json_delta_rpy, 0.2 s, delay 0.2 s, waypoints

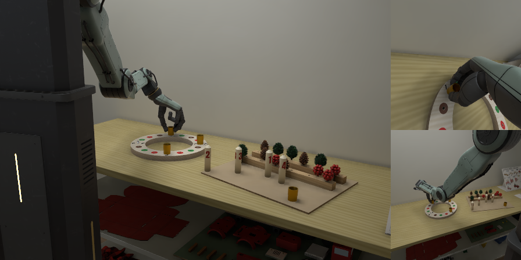R 778 -5 55, 1 0 -100, 46 -89 0, 20, tips 19 36 149, 32 74 150, 8 75 150, -13 52 67. Base. Camera -813 -559 506, 93 26 -26, 27 -96 1

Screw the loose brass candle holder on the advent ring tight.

{"arm": {"position": {"x": -0.8, "y": 1.4, "z": 0.0}, "rotation": {"roll": 0.0, "pitch": 0.8, "yaw": -1.4}, "grip": 0.19, "thumb": {"thumb_x": 0.0, "thumb_y": -1.3, "thumb_z": 0.1}, "index": {"index_x": -0.1, "index_y": 1.1, "index_z": 0.0}, "middle": {"middle_x": 0.0, "middle_y": 1.0, "middle_z": 0.0}, "ring": {"ring_x": 0.0, "ring_y": 0.1, "ring_z": 0.0}}, "base": {"forward": 0.1, "left": 0.0, "turn_left": 0.0}}
